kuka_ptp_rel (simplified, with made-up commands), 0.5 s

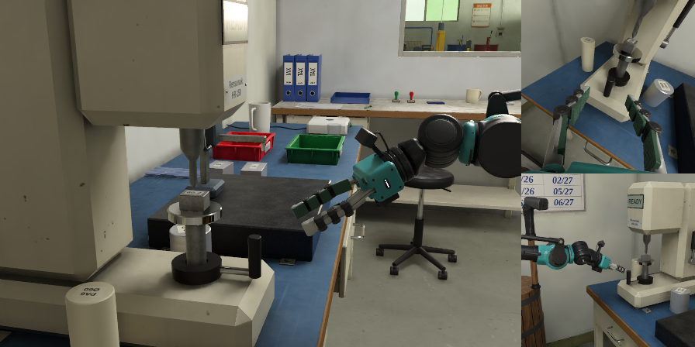R joints -85 -22 102 37 37 -43, 165 490 1152, -29 83 -47, 94 33 0, 70. Camera -658 412 1450, 95 18 -26, 19 -98 0

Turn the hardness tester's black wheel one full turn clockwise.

PTP_REL {A1 0.39, A2 -0.72, A3 -0.77, A4 0.41, A5 0.23, A6 -0.51}
